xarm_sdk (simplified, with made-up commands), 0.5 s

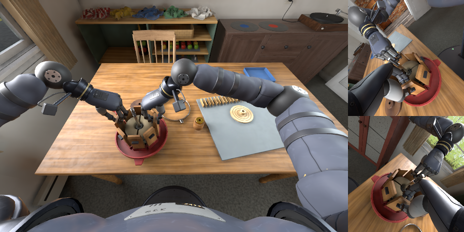R 410 82 164, 0 0 -100, -6 100 0, 7, tips 15 35 124, 24 57 125, 7 57 125, -10 42 56, -22 42 51. L 403 228 164, 0 0 -100, -6 100 0, 7, tips 15 -35 124, 24 -57 125, 6 -58 125, -10 -43 56, -22 -42 51. Base. Camera 124 1 568, 60 1 -80, 2 -100 0
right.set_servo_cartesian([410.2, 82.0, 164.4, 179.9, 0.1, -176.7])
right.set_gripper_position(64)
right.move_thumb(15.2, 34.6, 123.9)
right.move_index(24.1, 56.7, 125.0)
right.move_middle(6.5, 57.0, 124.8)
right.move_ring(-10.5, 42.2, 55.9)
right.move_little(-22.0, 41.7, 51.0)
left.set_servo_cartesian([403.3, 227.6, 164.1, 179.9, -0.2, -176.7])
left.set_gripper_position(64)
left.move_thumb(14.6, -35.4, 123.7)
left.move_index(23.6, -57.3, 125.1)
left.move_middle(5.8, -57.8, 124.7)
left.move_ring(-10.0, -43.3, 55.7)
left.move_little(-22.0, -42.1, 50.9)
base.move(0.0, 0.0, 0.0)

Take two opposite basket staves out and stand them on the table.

right.set_servo_cartesian([411.4, 59.2, 194.1, 179.9, 0.1, -176.7])
right.set_gripper_position(0)
right.move_thumb(16.2, 48.7, 119.3)
right.move_index(22.5, 49.4, 122.3)
right.move_middle(5.4, 50.9, 122.1)
right.move_ring(-10.2, 42.1, 56.1)
right.move_little(-21.6, 41.7, 50.9)
left.set_servo_cartesian([414.8, 241.4, 196.5, 179.9, -0.2, -176.7])
left.set_gripper_position(0)
left.move_thumb(16.8, -50.2, 118.7)
left.move_index(21.9, -50.5, 123.1)
left.move_middle(5.3, -52.1, 121.9)
left.move_ring(-10.1, -43.5, 55.6)
left.move_little(-21.6, -42.1, 50.8)
base.move(-0.1, 0.0, 0.0)
